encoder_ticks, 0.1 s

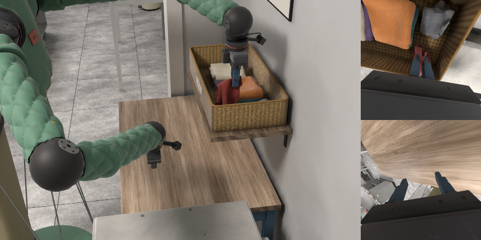R joints 65 67 -101 124 84 -39 49, 528 -213 915, -1 57 -82, 0 -82 -58, 71. L joints 95 -3 -93 69 95 -91 73, 811 -278 1222, 0 5 -100, 1 -100 -5, 8. Torso joints 857. Base. Camera 495 -1550 1871, 9 85 -52, 99 -12 -3
2784,2806,896,3459,3005,1609,2607,71,3128,2019,985,2839,3125,1016,2873,8,857,0,0,2048

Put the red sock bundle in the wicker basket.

2784,2805,896,3459,3004,1609,2608,71,3125,1995,978,2812,3119,1007,2869,4,856,0,0,2048
